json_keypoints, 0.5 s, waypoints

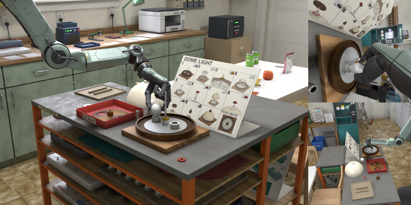R 636 -106 111, -32 -53 -79, 85 -52 0, 22, tips 16 27 148, 20 82 150, 8 54 76, -14 52 67. Base. Camera 147 -1456 606, 32 90 -31, 94 -34 -1
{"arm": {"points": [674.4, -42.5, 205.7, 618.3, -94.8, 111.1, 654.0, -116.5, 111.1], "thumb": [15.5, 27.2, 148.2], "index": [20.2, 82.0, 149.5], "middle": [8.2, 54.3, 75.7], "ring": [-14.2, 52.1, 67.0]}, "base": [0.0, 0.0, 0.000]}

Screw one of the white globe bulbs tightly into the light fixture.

{"arm": {"points": [683.9, -49.8, 204.6, 626.0, -97.5, 110.0, 646.6, -114.9, 110.0], "thumb": [25.3, 45.2, 144.2], "index": [22.9, 65.9, 145.7], "middle": [8.2, 53.5, 76.4], "ring": [-14.3, 52.2, 67.0]}, "base": [0.0, 0.0, -0.001]}
